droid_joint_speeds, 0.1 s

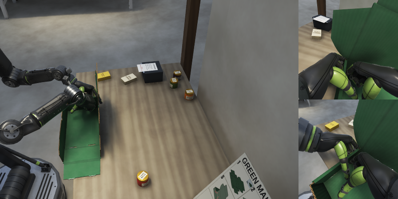R joints 50 -4 -61 61 54 -65 20, 465 160 40, -41 17 -89, 74 64 -22, 66, tips 12 -15 121, 11 93 127, 5 40 64, -9 37 59, -21 38 54. L joints 1 16 -4 107 25 -54 62, 509 179 56, 33 -70 -63, -83 -53 16, 70, tips 9 16 120, 17 -98 126, 4 -42 62, -9 -38 58, -21 -37 55. Torso joints 446. Base. Camera 824 -827 989, -1 75 -67, 100 2 1

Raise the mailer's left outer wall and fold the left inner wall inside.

[0.01, -0.02, 0.00, -0.02, 0.00, 0.00, 0.00, 0.24, 0.000, 0.000, 0.000, 0.000, 0.000, 0.000, 0.000, 0.000, 0.000, 0.000, 0.000, 0.000, 0.000, 0.000, 0.000, 0.00, 0.00, 0.00, 0.00, 0.00, 0.00, 0.00, 0.29, 0.000, 0.000, 0.000, 0.000, 0.000, 0.000, 0.008, -0.009, -0.006, 0.000, 0.000, 0.000, 0.000, 0.000, 0.000, 0.000, 0.000, 0.000, 0.00]
